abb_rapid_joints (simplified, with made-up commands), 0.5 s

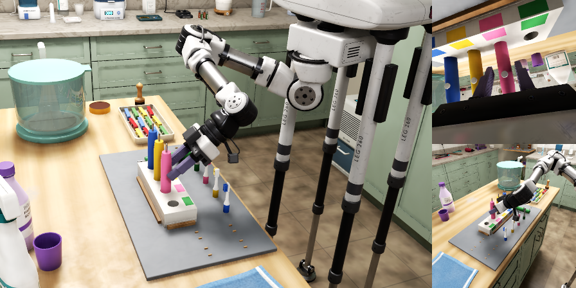R joints 50 108 -90 130 -125 89 -76, 750 41 107, 71 -26 -65, 34 94 0, 41. Torso joints 575. Camera 1312 873 692, -57 -68 -45, -78 62 6
MoveAbsJ [50.3,108.1,-90.0,130.2,-124.8,88.8,-75.6], v10, fine, tool0;
g_MoveTo 40.7;
Set_torso [574.8];

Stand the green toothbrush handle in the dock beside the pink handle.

MoveAbsJ [60.7,105.3,-75.3,129.3,-97.0,91.1,-90.8], v200, fine, tool0;
Set_torso [576.3];
